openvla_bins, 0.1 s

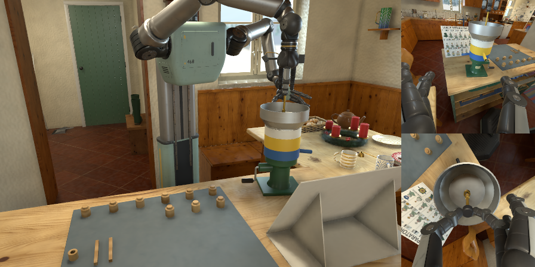R 324 -167 1095, 1 94 33, 29 -32 90, 16, tips 0 -19 145, 23 78 145, 0 15 146, -23 77 145. L 444 -156 1452, -9 56 -83, -99 -2 10, 126, tips 0 74 145, 23 -103 129, 0 -73 147, -23 -102 129. Base. Camera 607, -2 -95 -31

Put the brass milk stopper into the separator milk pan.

128 129 129 128 128 128 3 128 128 128 128 128 128 128 128 128 128 128 128 128 128 128 128 128 128 255 128 128 128 128 128 128 128 128 128 128 128 128 128 128 128
